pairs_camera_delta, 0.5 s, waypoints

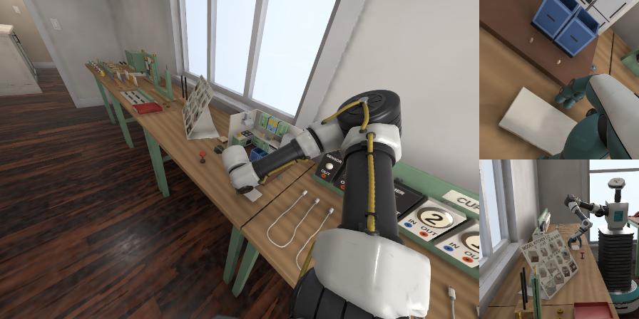R 27 111 657, -13 79 60, 70 -36 61, 74, tips 15 2 124, 23 91 126, 7 91 125, -10 40 66, -21 39 59. Base. Head -45 30. Camera 503, 13 -79 -60

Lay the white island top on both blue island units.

position x=-1 y=+5 z=+2 rotation rx=+0.0 ry=+0.0 rz=+0.1 grip=-10 thumb thumb_x=+0 thumb_y=+6 thumb_z=+0 index index_x=+0 index_y=-4 index_z=+0 middle middle_x=+0 middle_y=-5 middle_z=+0 little little_x=+0 little_y=+0 little_z=+0 | base forward=+0 left=+0 turn_left=+0.0
